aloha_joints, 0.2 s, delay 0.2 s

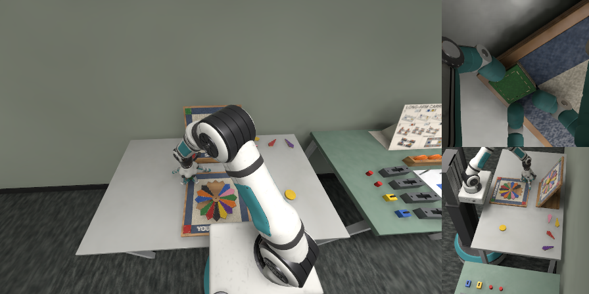R joints -40 37 107 -4 34 -137, 468 332 22, 6 -1 -100, -100 -1 -6, 38, tips 0 -29 133, 107 -35 135, 15 21 133, -15 21 133, -107 -35 134. Torso joints 654. Base. Camera 20 185 797, 66 -4 -75, -5 -100 0
[-0.702, 0.649, 1.865, -0.073, 0.586, -2.394, 0.24, 0.000, -0.029, 0.133, 0.107, -0.035, 0.135, 0.015, 0.021, 0.133, -0.015, 0.021, 0.133, -0.107, -0.035, 0.134, 0.654, 0.000, 0.000, 0.000]

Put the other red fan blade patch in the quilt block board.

[-0.702, 0.635, 1.867, -0.072, 0.598, -2.395, 0.29, 0.000, -0.031, 0.133, 0.109, -0.035, 0.132, 0.018, 0.026, 0.133, -0.018, 0.025, 0.133, -0.113, -0.037, 0.129, 0.654, 0.000, 0.000, 0.000]
